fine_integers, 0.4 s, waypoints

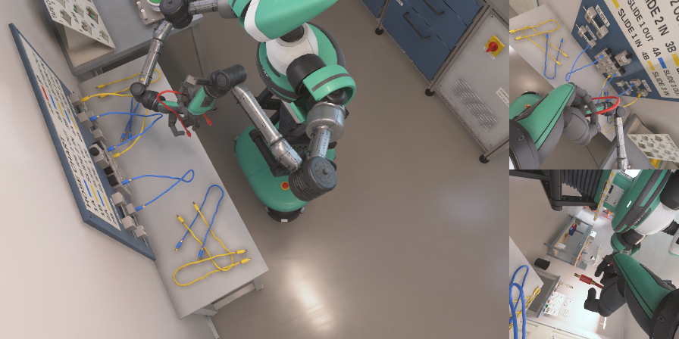R 432 24 1010, 9 97 -24, -99 11 7, 14, tips 17 26 106, 18 67 107, 6 44 74, -10 40 66, -21 39 59. L 414 11 1232, 29 -87 -41, -50 -50 71, 0, tips 17 -37 107, 19 -53 109, 6 -45 62, -10 -44 56, -22 -42 51. Base. Camera 498 672 2209, -15 -33 -93, -88 48 -2
43169,2399,100982,-12655,14966,10665,1423,1736,2632,10612,1751,6727,10740,611,4383,7402,-1003,3994,6594,-2146,3921,5937,41356,1130,123170,20139,-3703,6395,0,1695,-3749,10702,1937,-5268,10879,641,-4484,6217,-990,-4350,5617,-2190,-4186,5101,0,0,0

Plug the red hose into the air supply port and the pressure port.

43240,2473,101013,-12643,14982,10617,1403,1734,2614,10613,1748,6730,10735,607,4392,7332,-1007,4020,6602,-2097,3925,5890,41403,1156,123152,20146,-3751,6407,0,1889,-4980,10058,2116,-4154,10134,642,-4575,6142,-1000,-4274,5573,-2176,-4241,5043,-14,8,-3
